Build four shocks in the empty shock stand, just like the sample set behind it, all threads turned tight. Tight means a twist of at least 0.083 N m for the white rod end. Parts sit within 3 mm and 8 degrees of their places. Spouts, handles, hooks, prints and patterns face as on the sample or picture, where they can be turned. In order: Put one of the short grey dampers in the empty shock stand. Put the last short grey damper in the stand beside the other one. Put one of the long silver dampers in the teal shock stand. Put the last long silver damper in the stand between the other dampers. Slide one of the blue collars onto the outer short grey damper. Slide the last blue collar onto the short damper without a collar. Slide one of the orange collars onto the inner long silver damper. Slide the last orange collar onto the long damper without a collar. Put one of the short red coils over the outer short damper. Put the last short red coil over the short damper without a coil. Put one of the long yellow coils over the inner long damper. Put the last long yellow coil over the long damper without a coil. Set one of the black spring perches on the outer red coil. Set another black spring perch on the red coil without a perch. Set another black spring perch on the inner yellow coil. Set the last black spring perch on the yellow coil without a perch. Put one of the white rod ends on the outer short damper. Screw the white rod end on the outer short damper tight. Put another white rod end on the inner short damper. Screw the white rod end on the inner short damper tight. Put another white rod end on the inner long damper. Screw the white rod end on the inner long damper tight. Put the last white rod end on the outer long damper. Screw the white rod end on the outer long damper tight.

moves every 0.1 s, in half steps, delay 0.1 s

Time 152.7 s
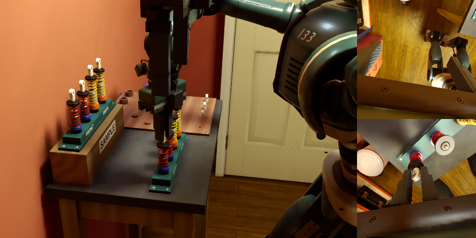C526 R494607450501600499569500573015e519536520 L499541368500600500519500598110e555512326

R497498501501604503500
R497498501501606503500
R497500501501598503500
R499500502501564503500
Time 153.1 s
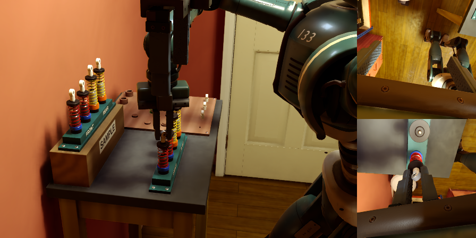C526 R494607450501600500600499506015e520533519 L499541368500600500519500598110e555512326

hold
hold
hold
R497500501501480503510
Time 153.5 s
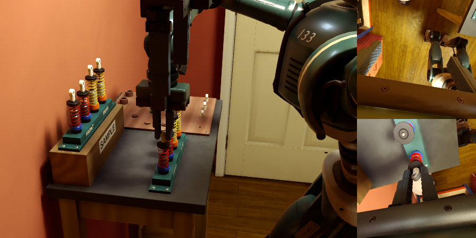C526 R494607450501600499597499477015e520532519 L499541368500600500519500598110e555512326

R497500501501456503509
R500500500500430500500
R501500498500414500500e498508504
R500500500500406500500
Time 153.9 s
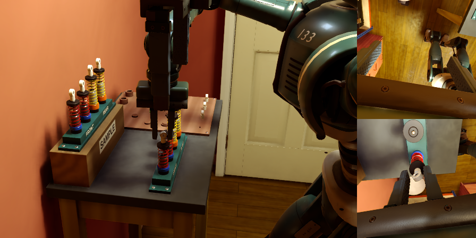C526 R493607450500600499600500505024e520533519 L499541368500600500519500598110e555512326

R500500500500404500500
R500502500500404500500
R500502500500404500500
R502500501500402500500
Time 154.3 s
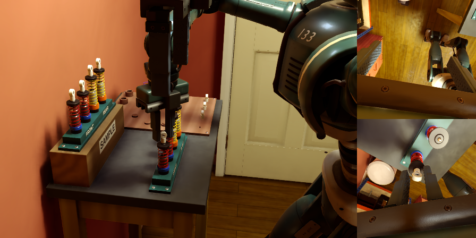C526 R493607450500600499574501567024e519536520 L499541368500600500519500598110e555512326

R502500501499412497476
R500500500501462498500
R498500499500520500500e502488496
R500500500500564500500
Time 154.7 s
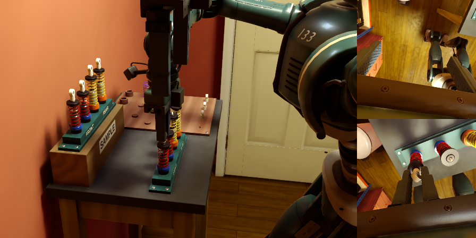C526 R494607450501600499529501596014e519539521 L499541368500600500519500598110e555512326

R500500500500586500500
R500500500502594501500
R498500499501596503500
R498500499501598503500
